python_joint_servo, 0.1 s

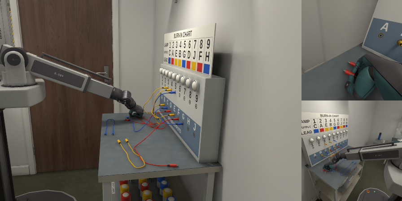R joints -7 67 123 44 -38 -27, 682 197 -6, -10 42 -90, 97 26 1, 0, tips 20 37 102, 19 58 102, 7 33 75, -8 29 68, -17 30 59. Torso joints 700. Base. Camera 398 -1246 469, 26 94 -23, 97 -26 2
arm.servo_j([-0.127, 1.171, 0.123, 0.766, -0.658, -0.479])
arm.gripper.move(0.000)
arm.move_thumb(0.020, 0.037, 0.102)
arm.move_index(0.019, 0.058, 0.102)
arm.move_middle(0.007, 0.033, 0.075)
arm.move_ring(-0.008, 0.029, 0.068)
arm.move_little(-0.017, 0.030, 0.059)
torso.move(0.700)
base.move(0.000, 0.000, 0.000)

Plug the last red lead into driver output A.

arm.servo_j([-0.128, 1.175, 0.122, 0.762, -0.660, -0.475])
arm.move_thumb(0.018, 0.044, 0.099)
arm.move_index(0.020, 0.050, 0.099)
arm.move_middle(0.007, 0.033, 0.071)
arm.move_ring(-0.008, 0.028, 0.065)
arm.move_little(-0.016, 0.031, 0.058)
